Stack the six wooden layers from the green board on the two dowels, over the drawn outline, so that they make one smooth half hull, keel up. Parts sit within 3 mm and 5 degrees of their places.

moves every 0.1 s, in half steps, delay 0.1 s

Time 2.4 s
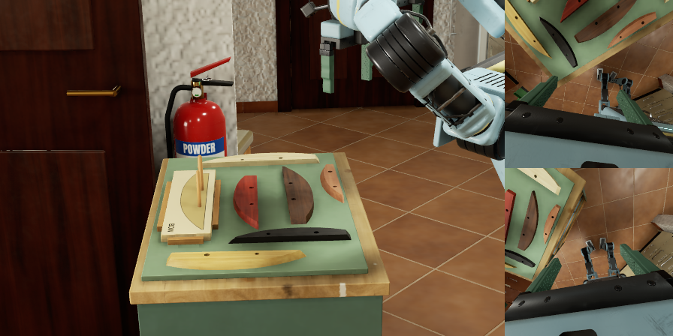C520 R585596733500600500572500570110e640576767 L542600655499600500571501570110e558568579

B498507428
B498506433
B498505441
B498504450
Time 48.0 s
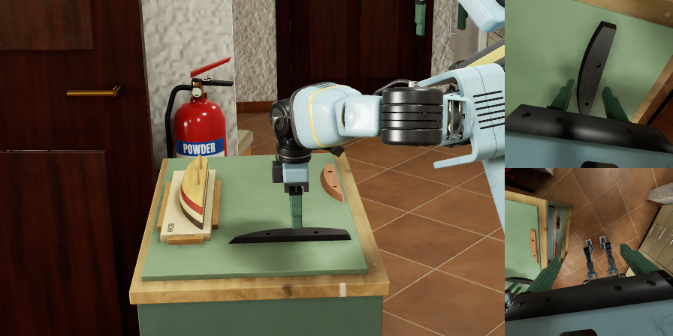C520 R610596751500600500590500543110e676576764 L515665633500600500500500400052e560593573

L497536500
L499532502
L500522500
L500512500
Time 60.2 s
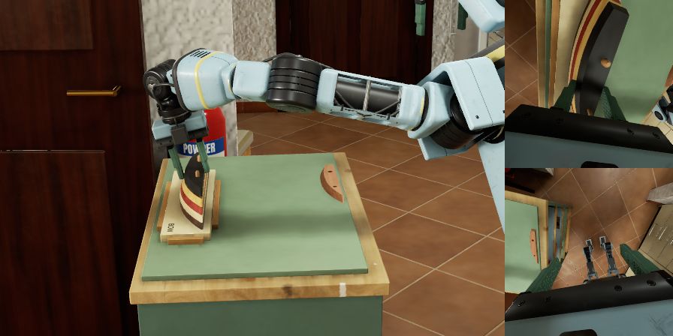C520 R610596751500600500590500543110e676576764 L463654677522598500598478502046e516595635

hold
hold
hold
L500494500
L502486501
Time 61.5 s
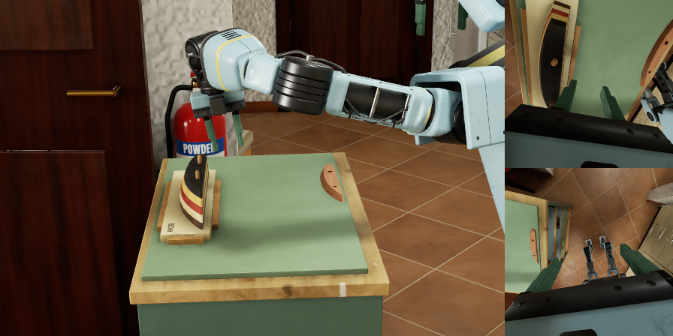C520 R610596750500600500590500543110e676576764 L481642684516599500599484502045e520592621

L609506543499500507500
L607514541499500507500
L606536543499498507500
L606560543501498506500
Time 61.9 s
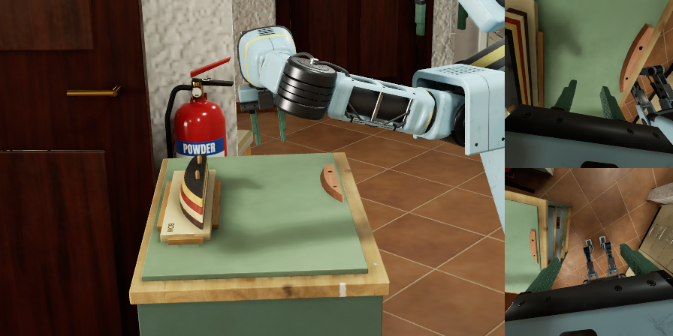C520 R610596751500600500590500543110e676576764 L507643694508600500600492502045e521591619

L606578543501500506500
L603582540501500506500
L584568533501500506500
L558548523500500503500
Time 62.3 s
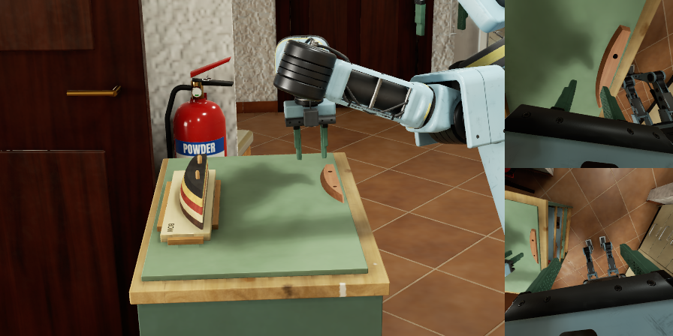C520 R610596751500600500590500543110e676576764 L530658702502600500600498502045e521584628

L531528512
L511512506
hold
hold
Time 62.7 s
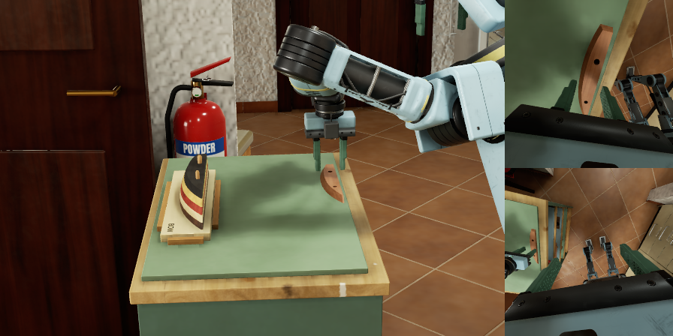C520 R610596751500600500590500543110e676576764 L538664705500600500600500502045e521581636

hold
L500500500
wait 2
L499506502
L500514503499500502500
L500526503
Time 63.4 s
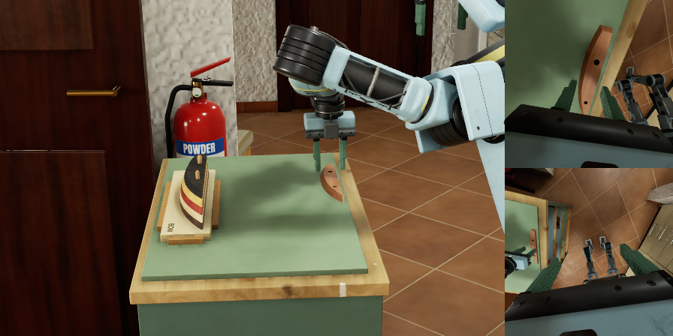C520 R610596751500600500590500543110e676576764 L538665706500600500600500502045e521581636

L500534503
L499532502
L500522500
L500510500
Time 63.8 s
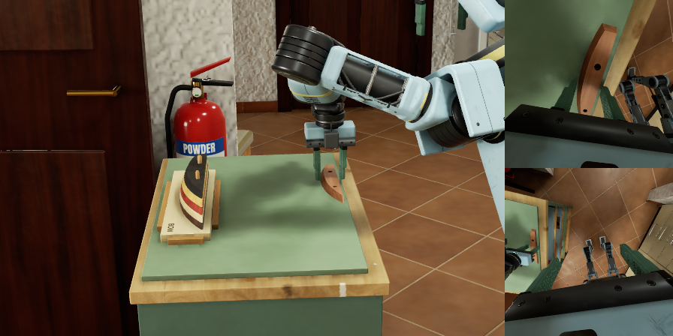C520 R610596751500600500590500543110e676576764 L538671706500600499600500502045e520582640

L500504500500500500487
hold
hold
hold
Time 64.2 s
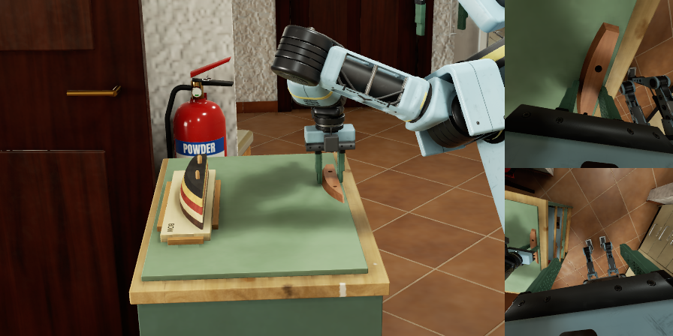C520 R610596751500600500590500543110e676576764 L538672706500600499600500502036e520582640

hold
L496502505500502500500
L494502513500508500500
L488502531500520500500
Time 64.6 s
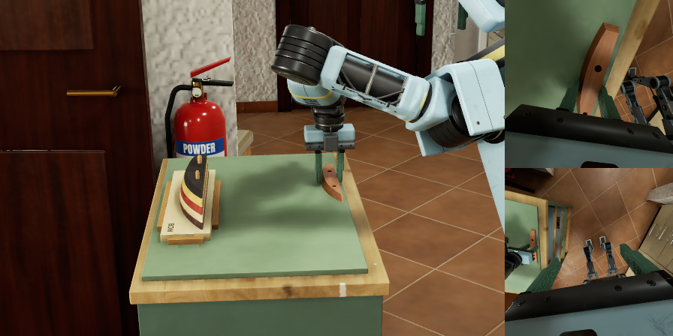C520 R610596750500600500590500543110e676576764 L538672707499600499600501501036e520582641

L479502550500534500500
L473502563501542498500
L473502570501546498500
L471502572502548501500
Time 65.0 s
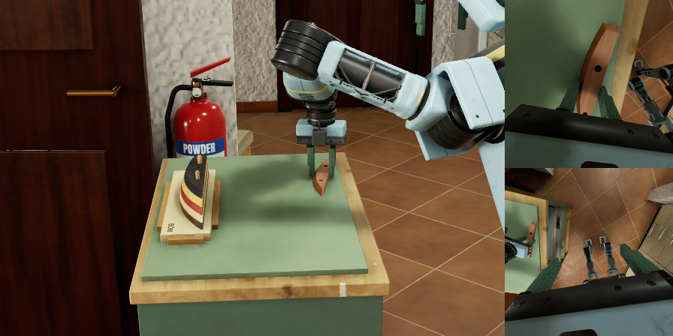C520 R610596751500600501590500543110e676576764 L534672718500600499597500475035e520581649

L471502572502548501500
L470502571503548500500
L470502571501548498500
L470502571500550500500
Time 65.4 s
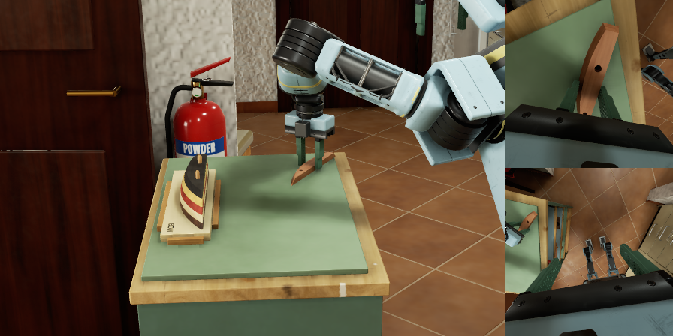C520 R610596751500600501590500543110e676576764 L528672733500600500582500443035e522583662

L471502572502550501500
L471502572502548501500
L472500567502544501500e504540549
L478500554501536498500e502542540
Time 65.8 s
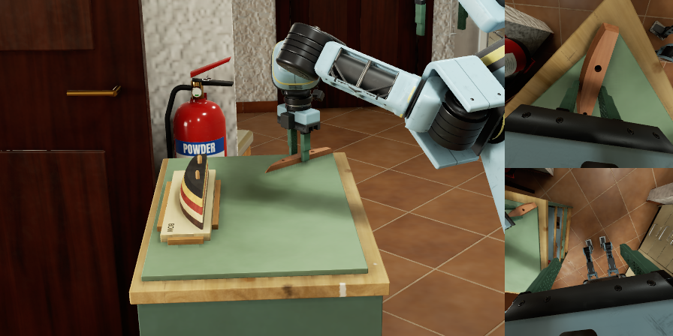C520 R610596751500600501590500543110e676576764 L522672749499600500556500417035e524588675

L484502536501526498500e503528525
L492502519502514501500e499522512
L497502508
L497502500500502500500
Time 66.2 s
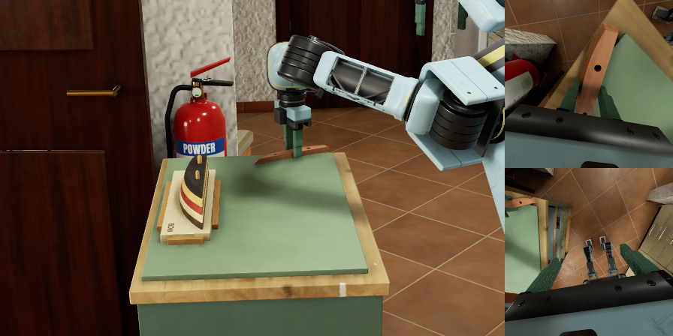C520 R610596751500600500590500543110e676576764 L520672756500600501542501409035e524595681

hold
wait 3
L498502499499498502513
hold
hold
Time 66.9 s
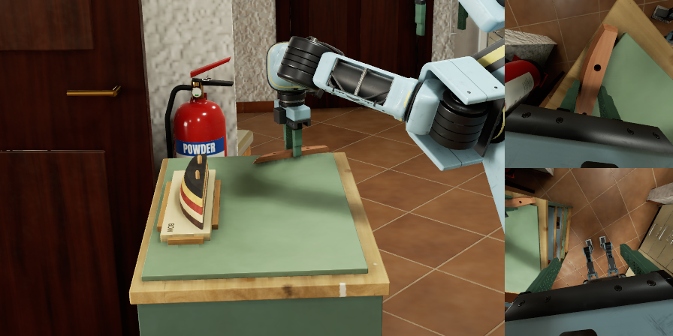C520 R610596751500600500590500543110e676576764 L519672756500600501541501409034e524596681

L498502499500500500500
hold
hold
L500500500498500499500
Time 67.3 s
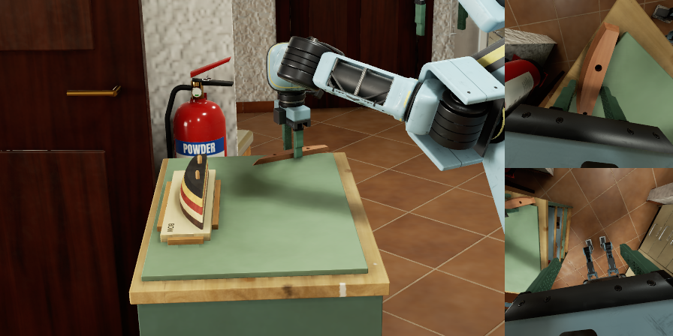C520 R610596751500600500590500543110e676576764 L519673756500600500541500409047e524596681

L503500500494500498500
L506502502487500494500
L508502506477502490500
L507502508477502487500e521532547
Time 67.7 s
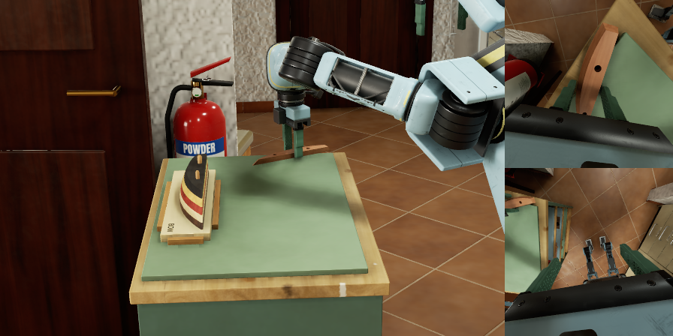C520 R610596751500600500590500543110e676576764 L520673756501600497541497409047e525597684

L506502505485500490500e509538530
L503502500491500495500e502530517
hold
L500500500499500502460
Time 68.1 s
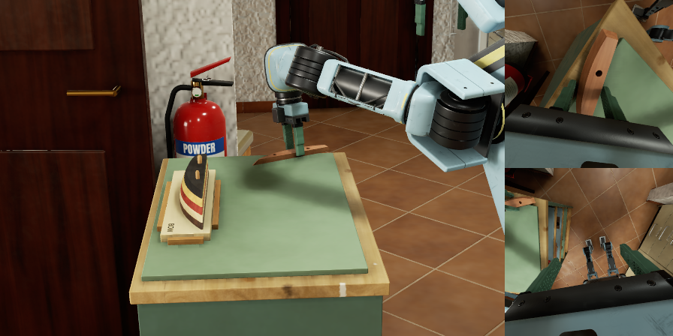C520 R610596751500600500590500544110e676576764 L521673757508598482540481410047e528603691

L502500501500500500460
L502500501500500500460
hold
L500496500
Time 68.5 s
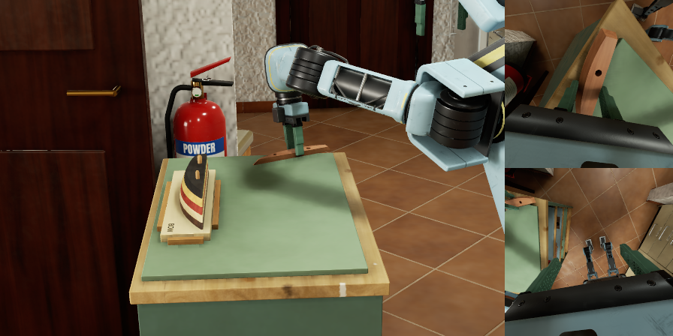C520 R610596751500600500590500543110e676576764 L521673757508598482540480411039e529603692

L500488500
L498468499
L497442495500498500500
L486424479500492500500
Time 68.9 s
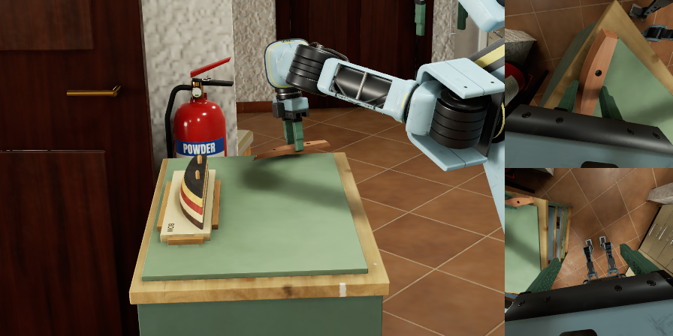C520 R610596751500600500590500543110e676576764 L521668756508598482540480411039e529602691

L470414454500480500500
L454416429498470499500
L444420413498462499500
L440436405498458499500
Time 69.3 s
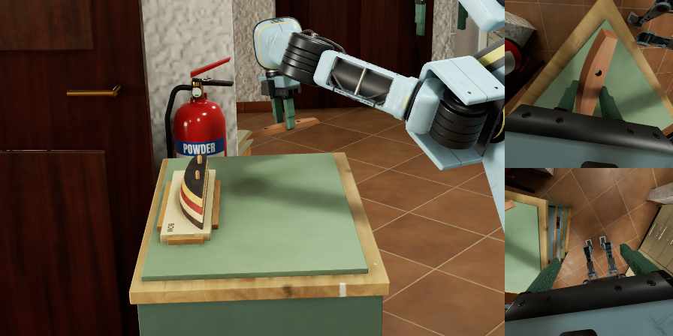C520 R610596751500600500590500543110e676576764 L513650745511598484555480419039e525593681

L439460403500458500500
L436482404500458500500
L437494405497458500500
L437500405497458500500
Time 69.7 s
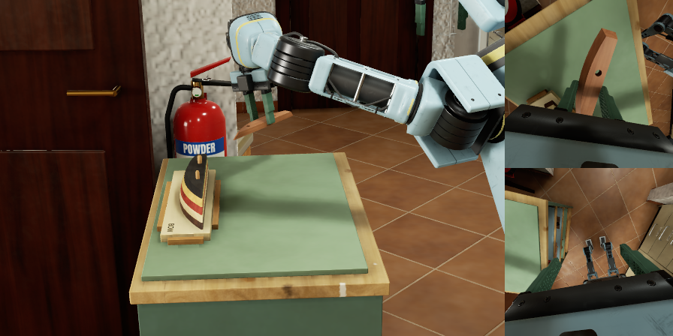C520 R610596751500600500590500543110e676576764 L499643724516598488578480441039e518591661

L437500405498458499500e488528422
L439500403500458500500
L437502405499460502500
L439502406497460500500
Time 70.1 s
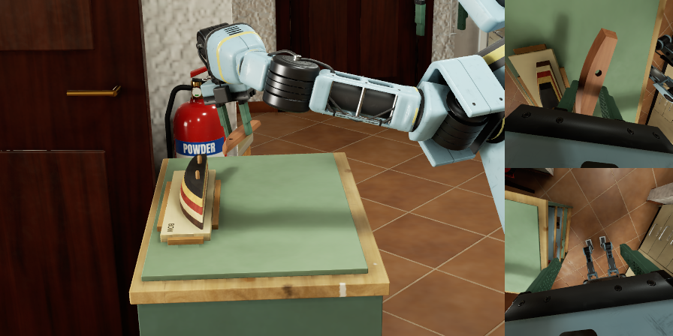C520 R610596751500600500590500543110e676576764 L485643703519598493593480468039e515596643

L441502407498458499500
L446506417500464500500
L458510437500474500500
L474510462499482502500
